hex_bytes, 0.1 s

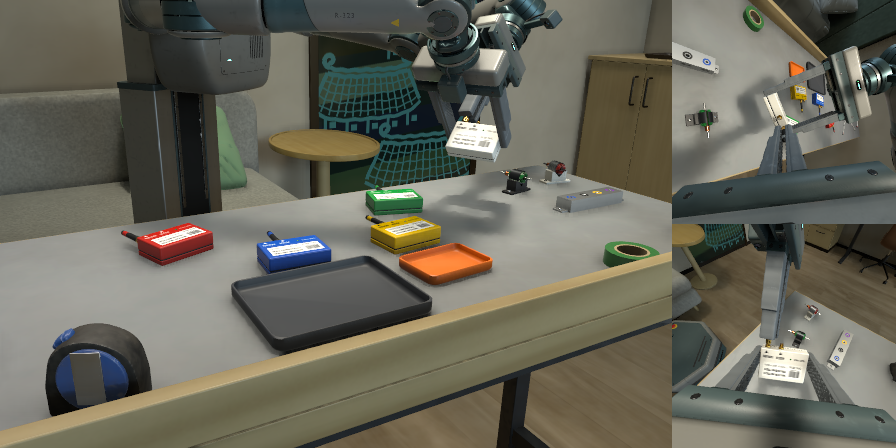R 230 182 948, 36 75 55, 83 1 -56, 79. L 224 154 991, -44 65 -62, -53 -75 -41, 7. Camera 1095, 0 34 94, 100 0 0

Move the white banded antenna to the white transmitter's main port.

8008008008008008007D5800800800800800800FFF
